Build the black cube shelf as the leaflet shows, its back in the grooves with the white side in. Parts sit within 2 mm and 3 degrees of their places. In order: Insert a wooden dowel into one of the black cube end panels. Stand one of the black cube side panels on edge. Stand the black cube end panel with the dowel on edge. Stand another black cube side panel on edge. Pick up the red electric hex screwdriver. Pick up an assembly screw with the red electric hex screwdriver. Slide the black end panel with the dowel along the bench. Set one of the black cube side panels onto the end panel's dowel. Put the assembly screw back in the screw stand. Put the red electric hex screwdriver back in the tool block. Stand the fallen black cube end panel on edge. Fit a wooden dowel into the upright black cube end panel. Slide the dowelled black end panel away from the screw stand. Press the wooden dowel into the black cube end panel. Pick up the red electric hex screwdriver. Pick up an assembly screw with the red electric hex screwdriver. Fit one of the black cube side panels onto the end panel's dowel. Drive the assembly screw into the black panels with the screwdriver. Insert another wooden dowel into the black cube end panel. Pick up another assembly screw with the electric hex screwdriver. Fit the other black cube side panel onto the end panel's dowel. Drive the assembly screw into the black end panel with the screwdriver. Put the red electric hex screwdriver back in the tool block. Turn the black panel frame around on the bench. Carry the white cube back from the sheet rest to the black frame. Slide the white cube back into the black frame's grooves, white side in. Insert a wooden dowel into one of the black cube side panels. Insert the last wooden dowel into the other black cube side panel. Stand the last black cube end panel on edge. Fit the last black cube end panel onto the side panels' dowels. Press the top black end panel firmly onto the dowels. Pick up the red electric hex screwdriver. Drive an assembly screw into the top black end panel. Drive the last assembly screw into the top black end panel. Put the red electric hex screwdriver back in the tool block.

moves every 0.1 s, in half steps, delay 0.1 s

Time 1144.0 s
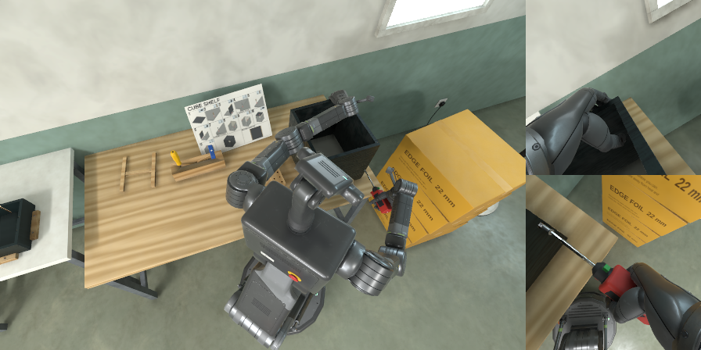C560 R627809390434575491569565533000t518538619i520551621m505531598r490535607l476547599e616766311 L593755500517594531522527406048t515484624i521421625m504422625r488422622l473420609e523724419

Li500527494
R488492511
hold
Li500528494
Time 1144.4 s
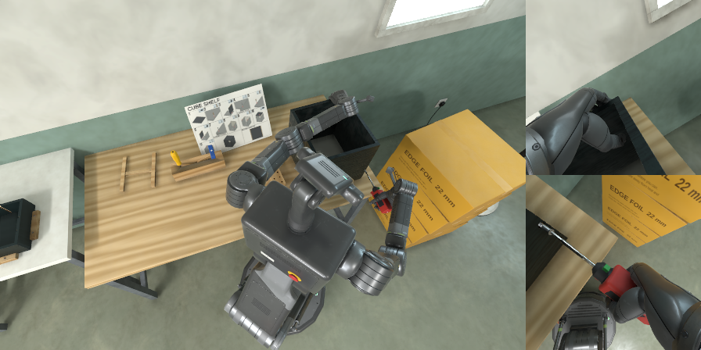C560 R627808390434575491569565533000t518538619i520551621m505531598r490535607l476547599e616766311 L593755500517594531522527406048t515484624i521421625m504422625r488422622l472420609e523724419

Lm501502500
hold
L516502477i499528493l500501500
hold
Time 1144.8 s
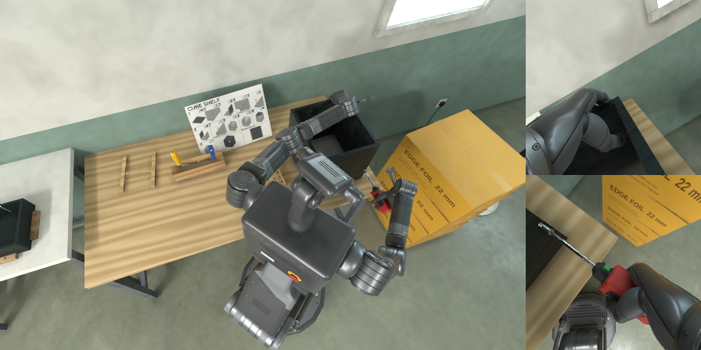C560 R627809390434575490569565533000t518538619i520551621m505531598r490535607l476547599e616766311 L593755500517594531523527406048t515484624i521421625m504422625r488422622l473420609e523724419

hold
R491492511 Li500528493
hold
Ll500501501
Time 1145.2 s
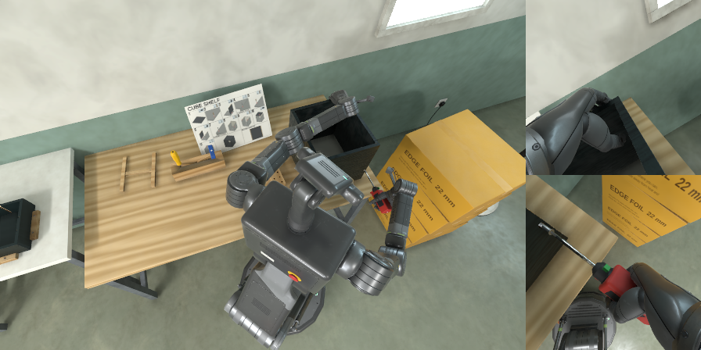C560 R627809390434575491569565533000t518538619i520551621m505531598r490535607l476547599e616766311 L593755500517593531523527406048t515484624i521421625m505422625r488422622l472419609e523724419

Lm500502499
Li499528493
hold
Lm499502500l500503500
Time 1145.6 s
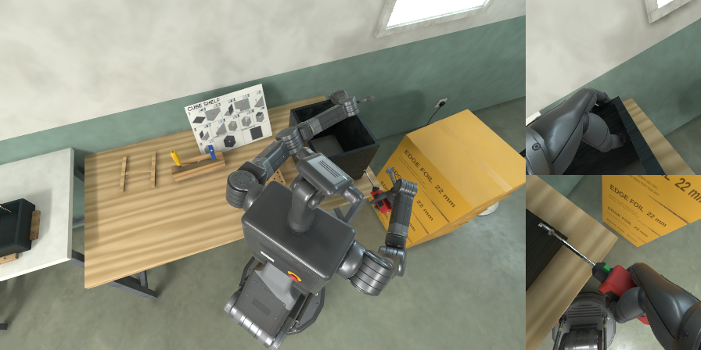C560 R627809390434575491569565533000t518538619i520551621m505531598r490535607l476547599e616766311 L593755500517594531523527406048t515484624i521421625m504422625r488422622l472418609e523724419

hold
hold
R490492512
hold
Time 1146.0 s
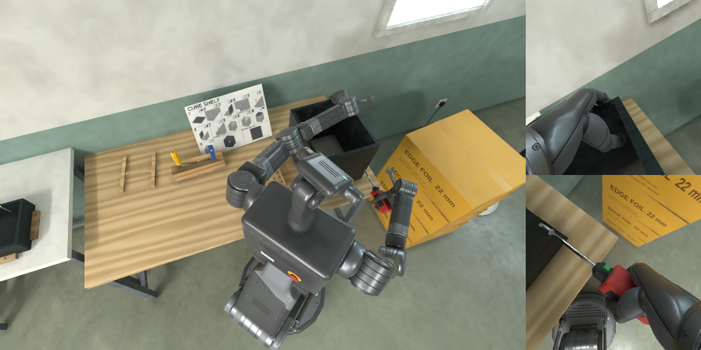C560 R627809390434575491569565533000t518538619i520551621m505531598r490535607l476547599e616766311 L594755500517593531523527406048t515484624i521421625m504422625r488422622l472419609e523724419

R489492514
Li499529493
R490492515
Lm501502500l501502500
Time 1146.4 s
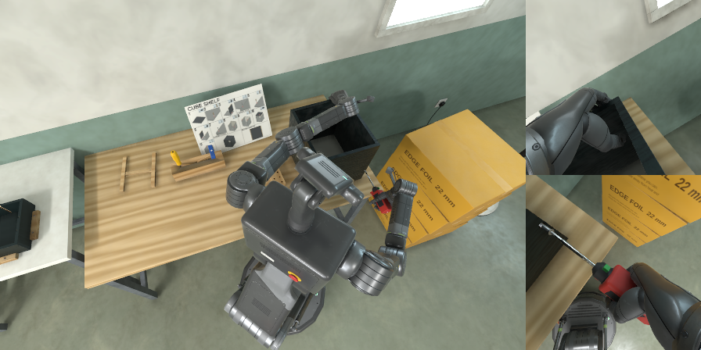C560 R627809390434575491569565533000t518538619i520551621m505531598r490535607l476547599e616766311 L594755500517593531523527406048t515484624i521421625m503422625r488422622l472419609e523724419

hold
R487492516 Li500529492
hold
Lm500501499
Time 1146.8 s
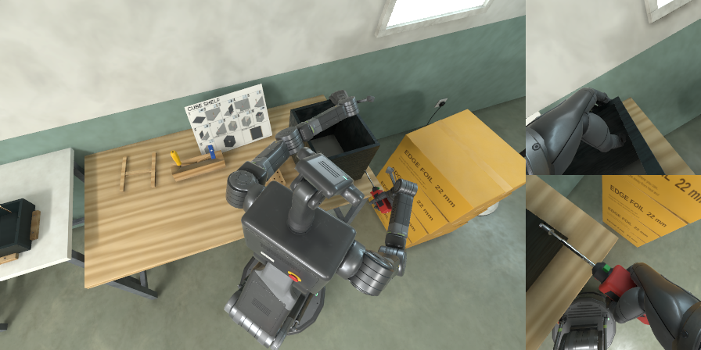C560 R627809390434575491569565533000t518538619i520551621m505531598r490535607l476547599e616766311 L594755500517593531523527406048t515484624i521421625m504422626r488422622l473420609e523724419

hold
hold
Ll500501501
hold
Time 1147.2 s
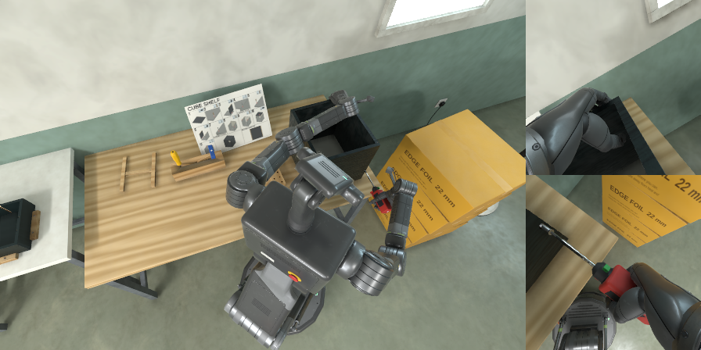C560 R627809390434575491569565533000t518538619i520551621m505531598r490535607l476547599e616766311 L593755500517593531523527407048t515484624i521422625m504422625r488422622l473420609e523724419

hold
Ll500502500
hold
hold
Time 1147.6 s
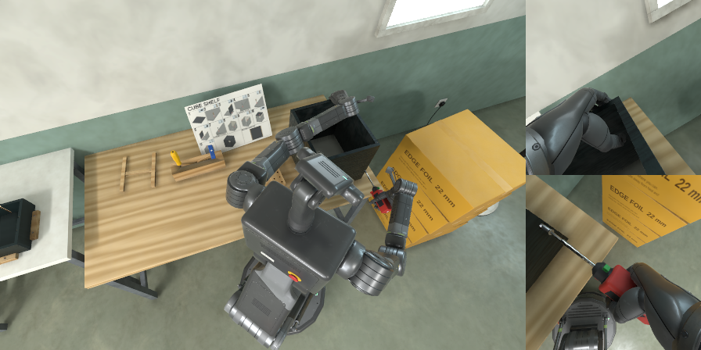C560 R627809390434575491569564533000t518538619i520551621m505531598r490535607l476547599e616766311 L593755500517594531523527406048t515484624i521422625m504422625r488422622l473419609e523724419

Ll500502500
hold
hold
Lm499501500
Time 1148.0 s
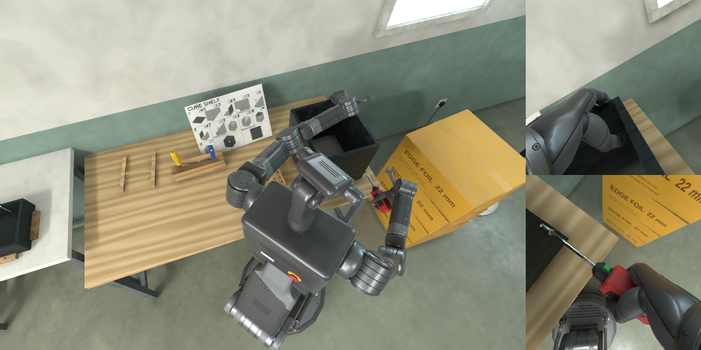C560 R627809390434575491569565533000t518538619i520551621m505531598r490535607l476547599e616766311 L593755500517593531523527407048t515484624i521422625m504422625r488422622l473419609e523724419

hold
Li499529492
hold
hold
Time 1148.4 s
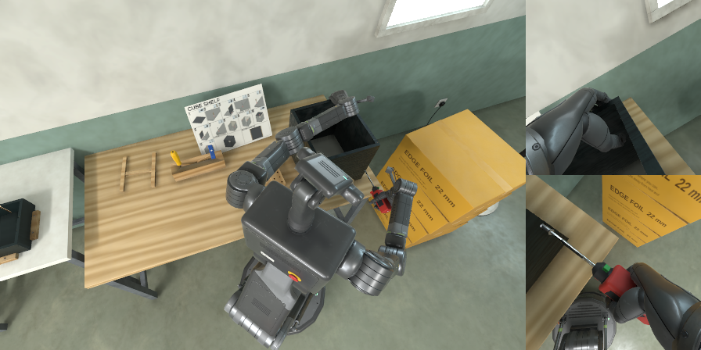C560 R627809390434575491569565533000t518538619i520551621m505531598r490535607l476547599e616766312 L593755500517593531523527407048t515484624i521422625m503422625r488422622l473419609e523724419

Lm501501501
hold
Lm501501500
hold
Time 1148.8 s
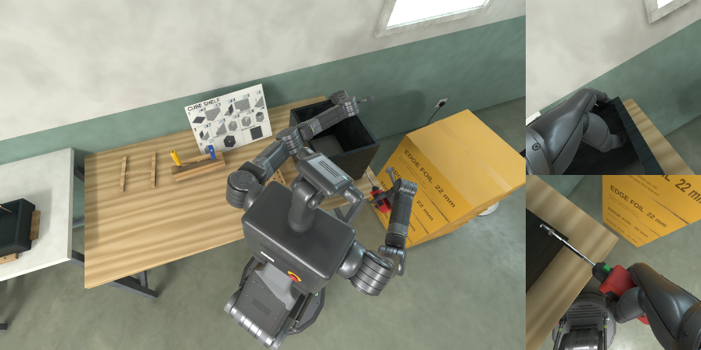C560 R627809390434575491569564533000t518538619i520551621m505531598r490535607l476547599e616766312 L594755500517593531523527407048t515484624i521422625m504422626r488422622l473419609e523724419

hold
hold
hold
hold
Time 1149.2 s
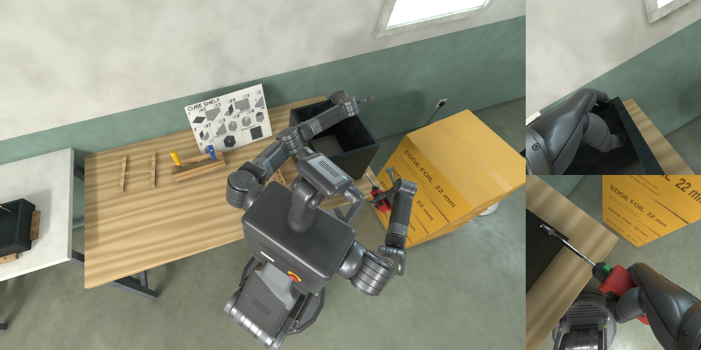C560 R627809390434575491569565533000t518538619i520551621m505531598r490535607l476547599e616766312 L594755500517593531523527407048t515484624i521422625m504422626r488422622l473419609e523724419

Ll499501500
hold
hold
Lm499501499
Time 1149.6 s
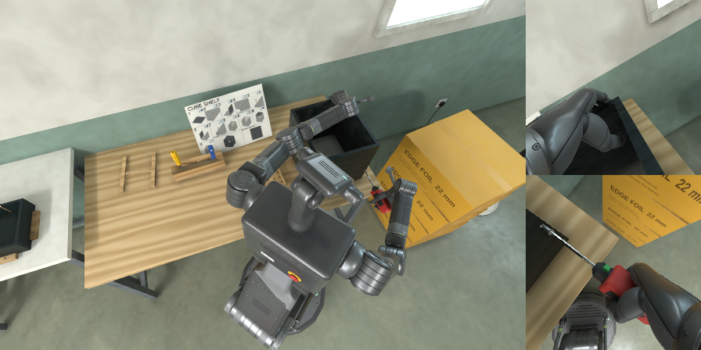C560 R627809390434575491569564533000t518538619i520551621m505531598r490535607l476547599e616766312 L594755500517593531523527407048t515484624i521422625m504422626r488422622l472419609e523724419

Ll500501500
hold
Ll501500501
hold
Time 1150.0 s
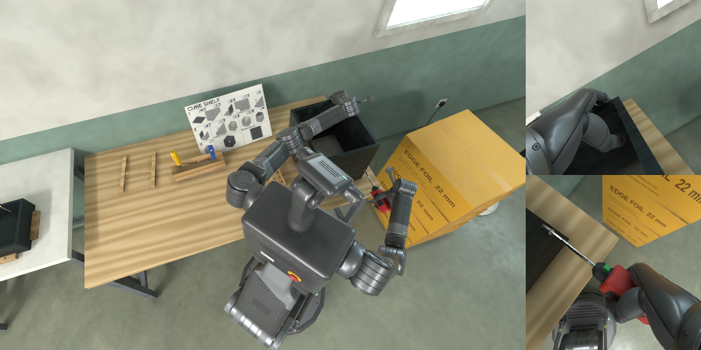C560 R627809390435575491569564533000t518538619i520551621m505531598r490535607l476547599e616766312 L594755500517593531523527407048t515484624i521422625m503422625r488422622l472420609e523724419

Lm501501500
Li499529493
hold
Ll500502500
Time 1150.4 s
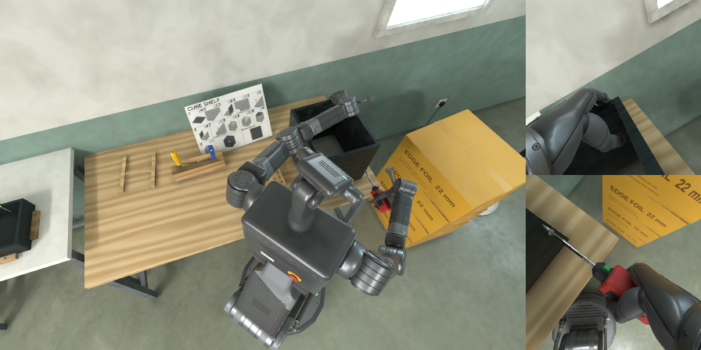C560 R627809390435575491569564533000t518538619i520551621m505531598r490535607l476547599e616766312 L594755500517593531523527406048t515484624i521422625m504422625r488422622l472418610e523724419

hold
hold
Ll501502500
Ll501503500
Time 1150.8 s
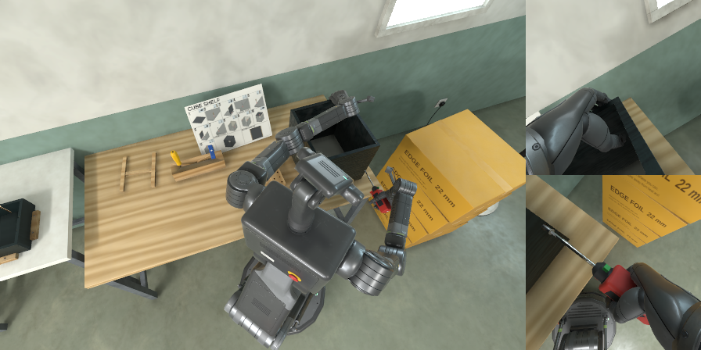C560 R627809390435575491569564533000t518538619i520551621m505531598r490535607l476547599e616766312 L594755500517593531523527406048t515484624i520422625m504422625r488422622l472418609e523724419

hold
hold
hold
Ll500501500
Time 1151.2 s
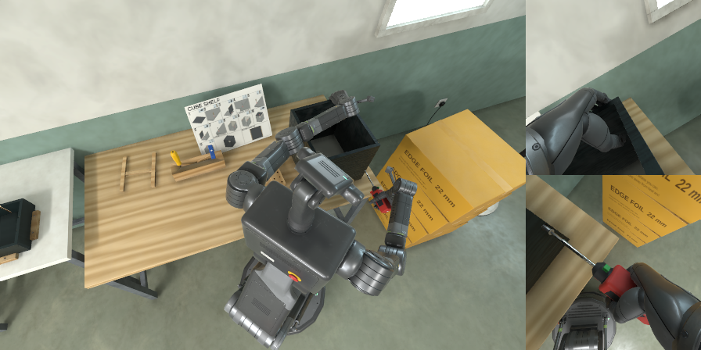C560 R627809390434575491569564533000t518538619i520551621m505531598r490535607l476547599e616766312 L594755500517593531523527406048t515484624i520422625m504422625r488422622l473420609e523724419

Li500528493
R490492512 Lm499500500
Ll501500500
hold
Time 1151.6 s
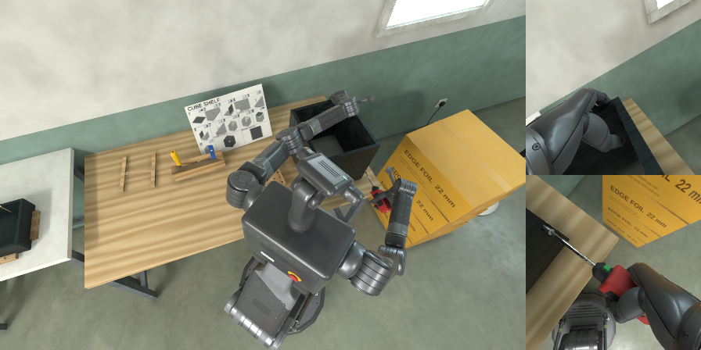C560 R627809390435575491569564533000t518538619i520551621m505531598r490535607l476547599e616766312 L594755499517593531523527406048t515484624i521422625m504422625r488422622l472420609e523724419

R490492512
Lm501500500
hold
hold
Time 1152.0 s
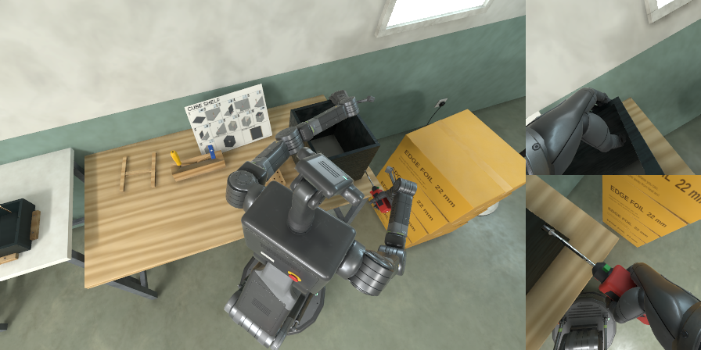C560 R627809390434575491569564533000t518538619i520551621m505531598r490535607l476547599e616766312 L594755499517593531523527407048t515484624i521422625m504422625r488422622l473419609e523724419

hold
hold
hold
hold
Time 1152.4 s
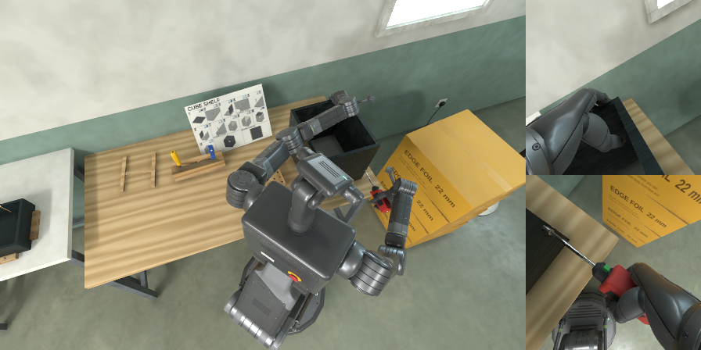C560 R627809390435575491569564533000t518538619i520551621m505531598r490535607l476547599e616766312 L594755499517593531523527407048t515484624i521422625m504421625r488422622l473419609e523724419

Li500527492
hold
Ll499500500
Li500527493
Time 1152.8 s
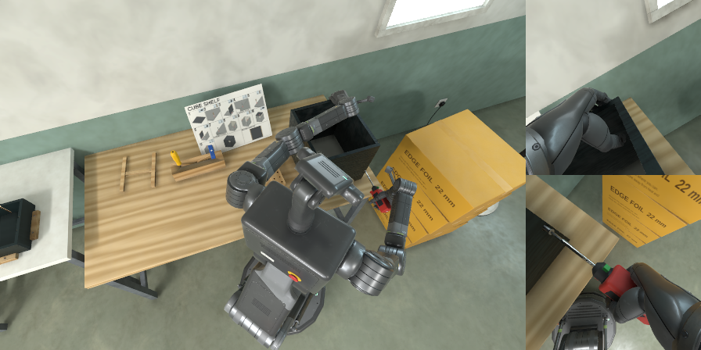C560 R627809390435575491569564533000t518538619i520551621m505531598r490535607l476547599e616766312 L594755499517593531523527407048t515484624i521422625m504422625r488422622l473419609e523724419

hold
hold
hold
Li498527493l500501500
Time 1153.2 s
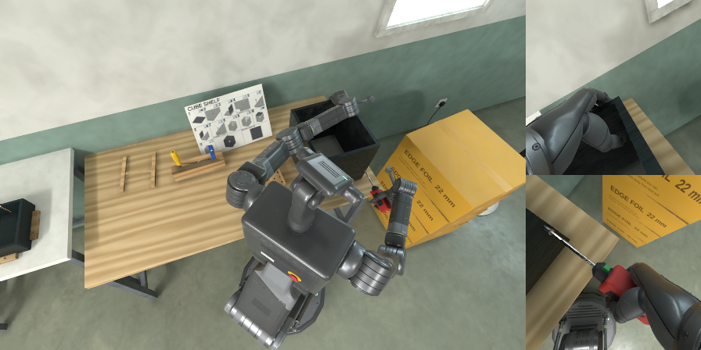C560 R627809390435575491569564533000t518538619i520551621m505531598r490535607l476547599e616766312 L594755499517593531523527407048t515484624i522422625m504422625r488422622l472419609e523724419

hold
hold
hold
hold
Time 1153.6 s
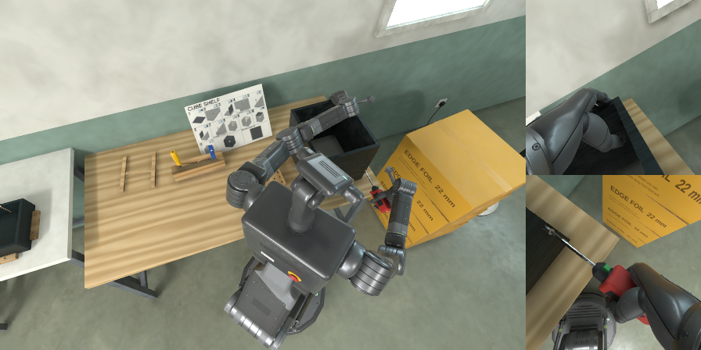C560 R627809390435575491569564533000t518538619i520551621m505531598r490535607l476547599e616766312 L594755499517593531523527407048t515484624i521422625m504421625r488422622l472419609e523724419

Li500527494
Ll501501501
hold
hold
hold
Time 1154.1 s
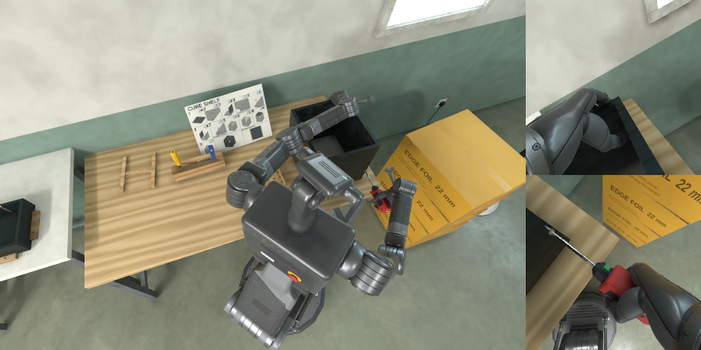C560 R627808390434575491569564533000t518538619i520551621m505531598r490535607l476547599e616766312 L594755499517593531523527407048t515484625i522422625m504421625r488422622l473418609e523724419

Li498526493
R490492512
hold
Ll500501500
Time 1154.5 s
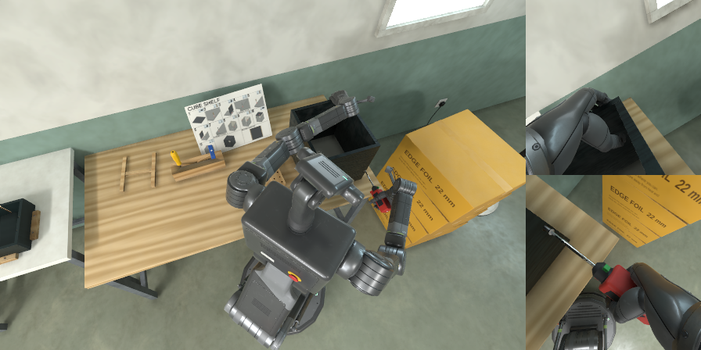C560 R627809391435575491569564533000t518538619i520551621m505531598r490535607l476547599e616766312 L594755499517593531523527406048t515484624i521422625m504421625r488422622l472419610e523724419

Li500526494
R489494514 Ll501502499
hold
hold
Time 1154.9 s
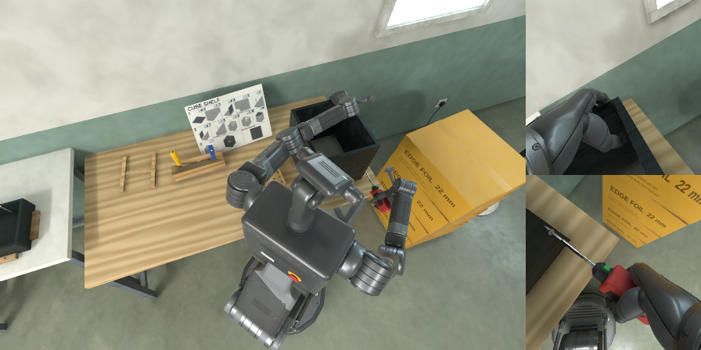C560 R627809391435575491569564533000t518538619i520551621m505531598r490535607l476547599e616766312 L594755499517593531522527406048t515484624i521422625m504421625r488422622l472419609e523724419

hold
hold
R490492512
R489492514
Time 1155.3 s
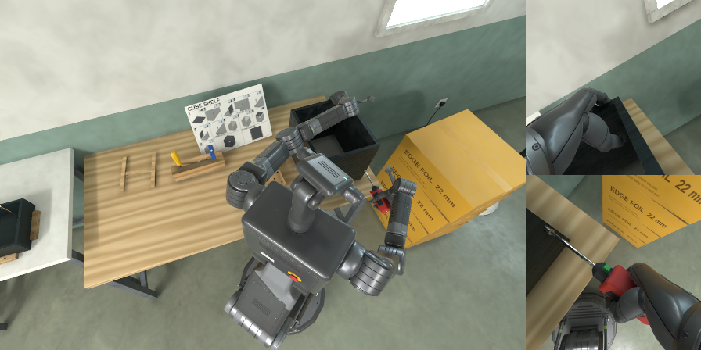C560 R627809391435575491569564533000t518538619i520551621m505531598r490535607l476547599e615766312 L594755499517593531523527406048t515484624i521422625m504421625r488422622l473420609e523724419

Ll500500501
R489492514
hold
R489492514 Ll501501500
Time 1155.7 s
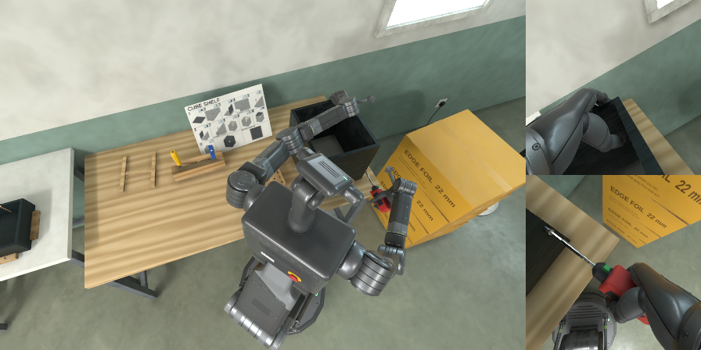C560 R627809391435575491569564533000t518538619i520551621m505531598r490535607l476547599e616766312 L594755499517593531523527407048t515484624i521422625m504421625r488422622l472419609e523724419

Li500526493
R490492515
hold
hold
